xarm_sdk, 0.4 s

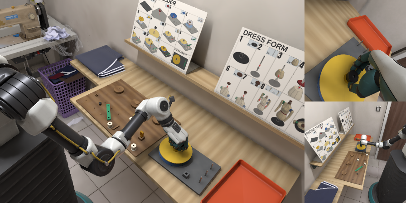R 427 -500 75, 1 1 -100, 4 -100 -1, 24, tips 14 27 124, 24 66 125, 6 65 125, -10 43 56, -22 42 51. Base. Camera -245 -697 919, 67 34 -66, 51 -86 8
arm.set_servo_cartesian([426.6, -499.8, 75.2, -179.7, -0.4, 2.5])
arm.set_gripper_position(213)
arm.move_thumb(13.8, 26.6, 124.1)
arm.move_index(23.7, 66.5, 125.1)
arm.move_middle(5.6, 64.8, 125.2)
arm.move_ring(-10.2, 43.1, 56.0)
arm.move_little(-21.9, 41.6, 50.7)
base.move(0.0, 0.0, 0.0)

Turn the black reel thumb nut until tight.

arm.set_servo_cartesian([429.0, -498.5, 75.2, -180.0, 0.0, -31.4])
arm.set_gripper_position(87)
arm.move_thumb(14.3, 29.6, 124.0)
arm.move_index(23.5, 65.6, 125.1)
arm.move_middle(5.6, 63.0, 125.3)
arm.move_ring(-10.7, 42.5, 55.7)
arm.move_little(-21.2, 40.7, 51.4)
base.move(0.0, -0.1, 0.0)
